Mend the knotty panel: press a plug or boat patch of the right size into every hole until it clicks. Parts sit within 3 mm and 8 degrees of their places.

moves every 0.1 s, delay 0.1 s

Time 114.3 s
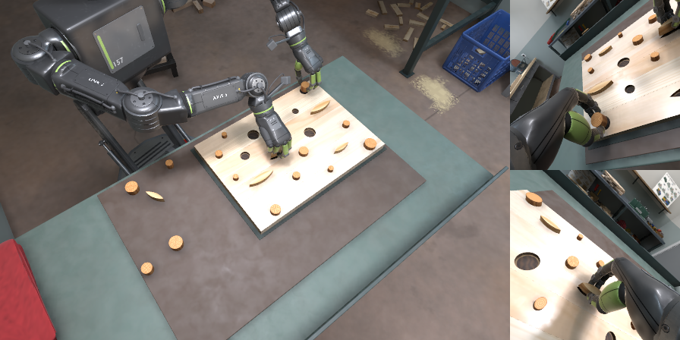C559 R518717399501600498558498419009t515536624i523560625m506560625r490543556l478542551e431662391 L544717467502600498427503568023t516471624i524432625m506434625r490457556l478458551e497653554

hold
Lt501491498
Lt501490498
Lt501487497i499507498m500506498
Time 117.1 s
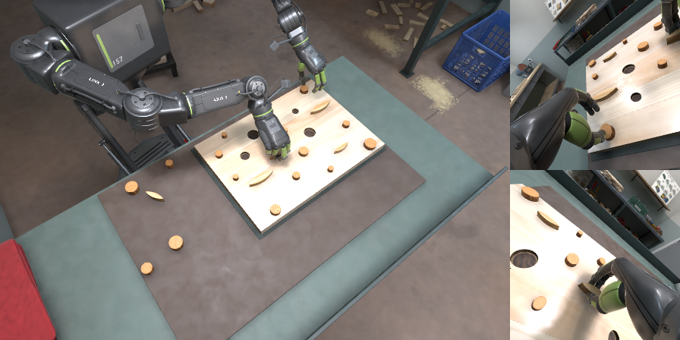C559 R517720398501600498556498417010t515535624i523560625m506560624r490543556l478542551e431663391 L549717462507600493427510568037t515479624i523427625m507427625r490460565l478460558e499653551

Rt500496500i499504500m500504500 L497514501e502502498
R499494499499500499500i499504500m500504500 L498516501l500501501e502502498
R501484499498500498500t500497500i500503500r500500501 L500516502e501502500
R504482496497500498500t500497500r500497503l500500503 L501510503e499502502
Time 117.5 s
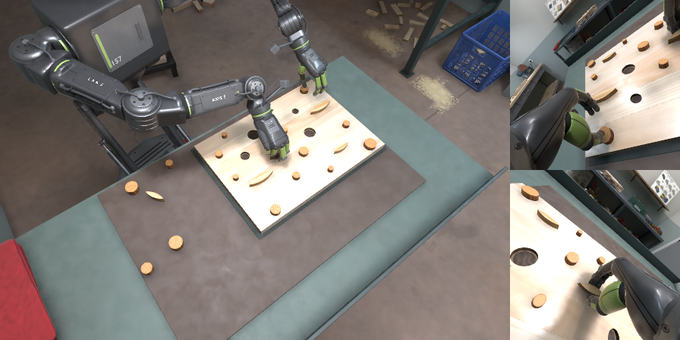C559 R517718399502600497556496418018t515531624i523564625m506564625r490543556l478542551e431662391 L548718462507599493428510568037t513479624i523427625m507427625r490460566l478461559e500653550

R508491490496500498500i501501500r500498506l501498505 L500499503t503501501e497501504
R508501489497500498500t500498500m500501500r500499504l501497504 L496492498500501499500e497500503
R503508493r500501505l501498504e500511502 L487490490499504499500t502502501e501498500
R498511498499500499500t500499501l500499504e499515503 L475490481500507499500t500495500i500504500m500505500
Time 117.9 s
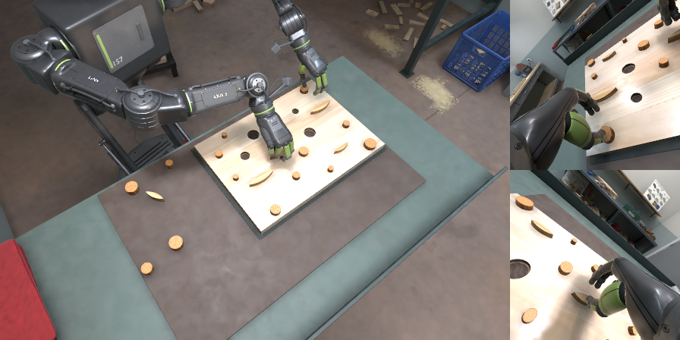C559 R520716395505600492556491418022t515529624i524566625m506566625r490540561l479539556e431663391 L548716461506600493428509569037t516479624i523427625m507427625r490460566l478461559e500652551

R496514499r500500503l500500503 L464493473500509499500
R497516498t500498501r500500502 L460497467500510500500t499495500i500504500m500505500
R498516498t499495502 L460500465501510501500t500496499i500501500m500501500
R499510498t499493502r500500501 L461501466501510501500t501487497i500505499m500505498r500500498l501499498
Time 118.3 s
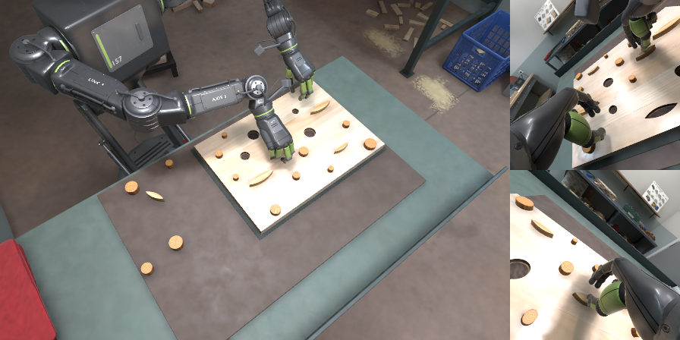C559 R520717395506599492556490418018t515533623i524566625m506566625r490541565l478539559e431665392 L529714448505600493440509580026t515473624i523432625m507432625r490460566l478461559e503651544

R499499497 L460500465500511501500t500497499i500501500m500502500r499500500l501500500
R499493497t499491502 L467499471500509501500t500492498i500504499m500505499r500500499l500500499
R498493499t499492502 L482498486t499507502i500499501m500498501r500500501l500500501e505497489
Rt500499500 Lm500497501r500500501l500500501e501495497
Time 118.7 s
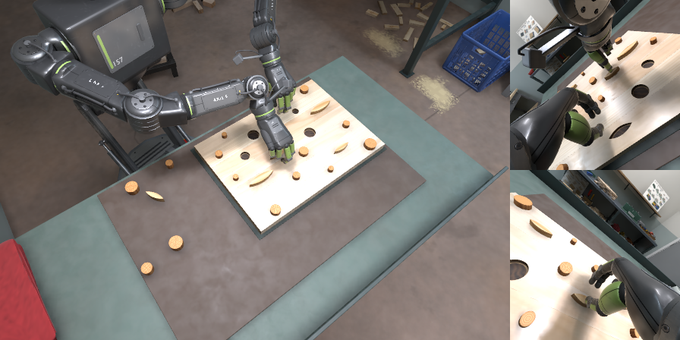C559 R520716394505600492556491418025t515525625i524566625m506566625r490541566l478539559e431664391 L517715436503600493450508586015t516466622i523435624m507436624r490460565l479461558e508650536

Rt500503499
hold
R495499496 L492500493500503500500t500501500
R487496488501499500500 L475499479501507500500
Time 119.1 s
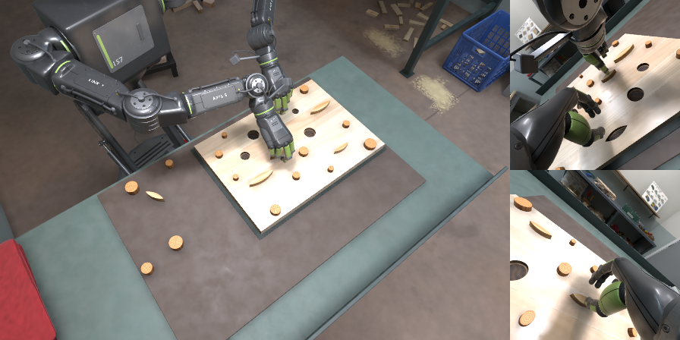C559 R519715395505599491556490418024t515527624i524566625m506566625r490541566l478539559e430663390 L516714437503600493450508586025t515473625i523433626m507433625r490460566l479461560e508649535

R477494479501498500500t500492500i500508500m500508500 L461499469501509500500
R467496469501498500500 L457498465500510500500
R461498465501498500500 L457498466500511500500e509496459
R459498465501498501500 L457499467501511500500
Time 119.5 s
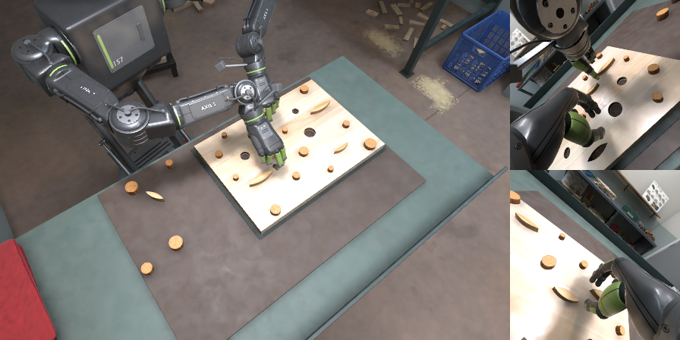C559 R508714384506600492558490419037t515520624i524573625m506573625r490541566l479539559e419664372 L500714423502600493463507593025t515473625i523433626m507433625r490460566l479461560e513648519

R459498465501498501500i500501500 L458499468501510500500
R460499464501497501500 L459499468500510500500
R459499463501497501500 L458499467500511500500e499500453
R460498464501498501500 L459499467500510500500e495497451
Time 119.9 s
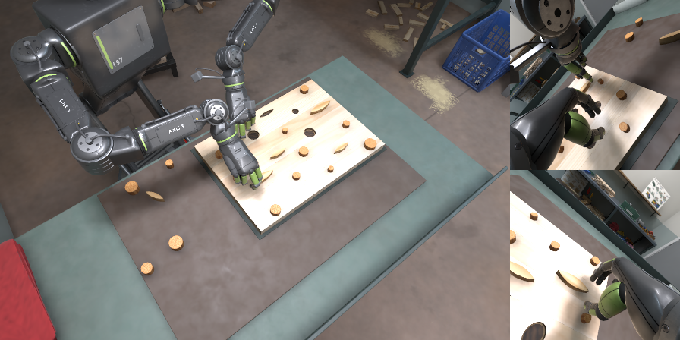C559 R488713366505600494562492422039t515519624i524574625m506574625r490541566l479539559e400664357 L479714407501600494481506598025t515473625i523433626m507433625r490460566l479461560e513648498

R460498464501498501500 L459499467500510500500
R460499464501498501500e453494480 L458499467500510500500
R459500464501498501500 L458499467500511500500
R460499463500497501500 L458500467500511500500
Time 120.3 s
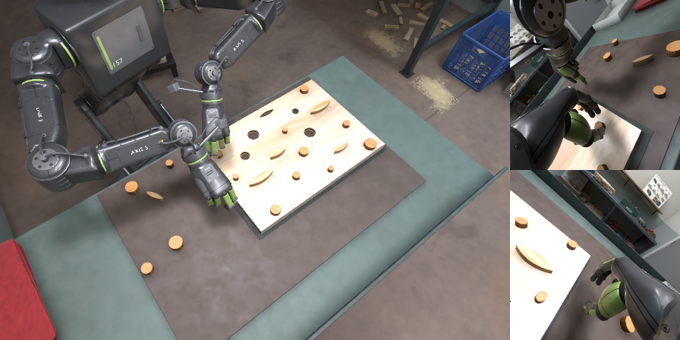C559 R473713352504600495564493423040t515519624i524574625m506574625r490541566l479539559e379662348 L463714394500600495494505600026t515473625i523433626m507433625r490460566l479461560e508648477

R461499464 L459500468500510500500e481500458
R460499464501498500500 L459499468500510501500e477498458
R460499465501497500500 L460499468500510500500
R461499465500498501500 L459499468500511500500
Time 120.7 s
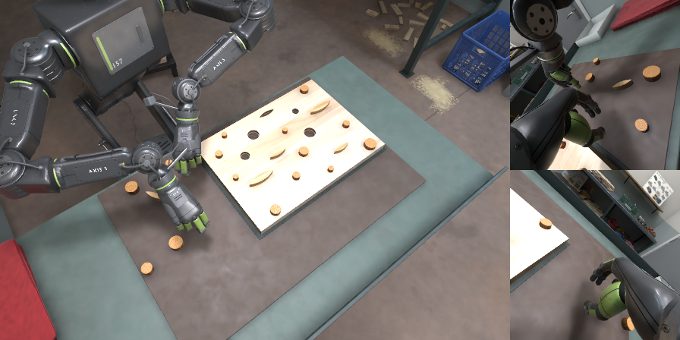C559 R455713336504600496567494426040t515519624i524574625m506574625r490541566l479539559e357661346 L444714379499600496510504599026t515473625i523433626m507433625r490460566l479461560e498648458

R461500465500498501500 L462500471500511500500
R461499465501498501500e462494505 L469499476500510500500
R464499468501498501500e468492505 L477501483500510500500e484512482
R470499474500498500500 L485505489500510500500e489522489
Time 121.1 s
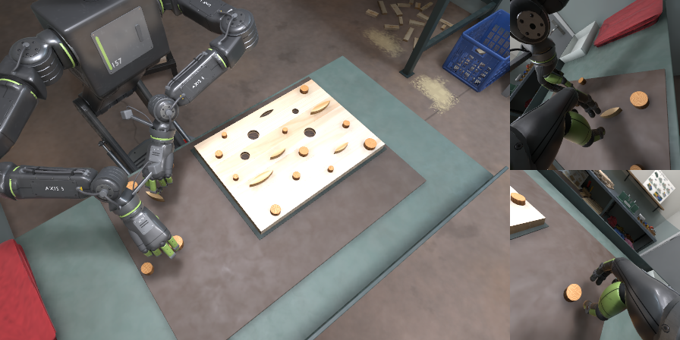C559 R437713320503600497569496428040t515519624i524574625m506574625r490541566l478539559e341659348 L428715367499600497527503596026t515473625i523433626m507433625r490460566l479461560e487650446

R477501480500498500500 L492510494500509501500e495525496
R485504487500498501500 L497510497499507500500e496520497
R491509492500498501500 L499509500499504500500e497514498
R495512497500498501500 L499505502e499509500
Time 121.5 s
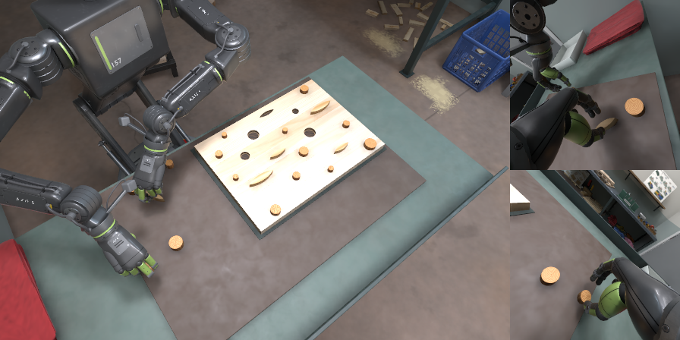C559 R428716312503600498572497431040t515519624i524574625m506574625r490541566l479539559e336659349 L425720364498600498539503592026t515473625i523433626m507433625r490460566l479461560e486659445

R498509500500499500500 Le499501499
L500499502
hold
hold
